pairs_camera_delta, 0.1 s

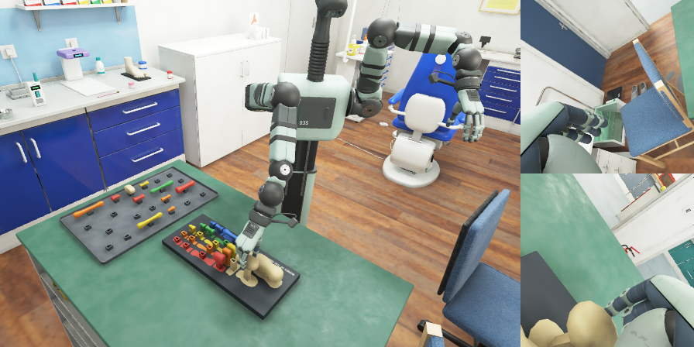R -33 247 903, -10 83 55, -59 40 -70, 22, tips 14 15 104, 14 61 105, 5 38 53, -9 37 47. L 577 -124 932, -5 84 54, -5 -54 84, 81, tips 13 10 103, 18 -89 104, 3 -89 105, -11 -90 102. Base. Camera 796, 5 -84 -54

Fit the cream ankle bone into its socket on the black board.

R: position x=+0 y=+2 z=+2 grip=-15 thumb thumb_x=+2 thumb_y=+21 thumb_z=-5 index index_x=+1 index_y=-19 index_z=-5 middle middle_x=+0 middle_y=+0 middle_z=+0 ring ring_x=+0 ring_y=+0 ring_z=+0 | L: position x=+0 y=+0 z=+0
